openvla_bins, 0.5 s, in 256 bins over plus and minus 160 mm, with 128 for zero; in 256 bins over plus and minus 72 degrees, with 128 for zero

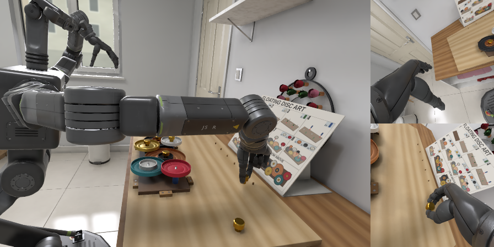R 166 147 564, -7 96 28, 48 -21 85, 18, tips 15 29 124, 24 62 126, 6 63 126, -10 41 56, -22 42 51. L -413 -296 1018, -7 96 27, -89 7 -46, 96, tips 15 12 123, 21 -106 124, 4 -106 125, -13 -107 122, -28 -104 102. Base. Camera 372, 7 -96 -27

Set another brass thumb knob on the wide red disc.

58 89 131 128 117 125 9 129 128 129 128 128 128 128 128 128 128 129 128 128 128 128 127 128 128 128 128 128 255 128 128 128 128 128 128 128 128 128 128 128 128 128 128 128 128 128 128
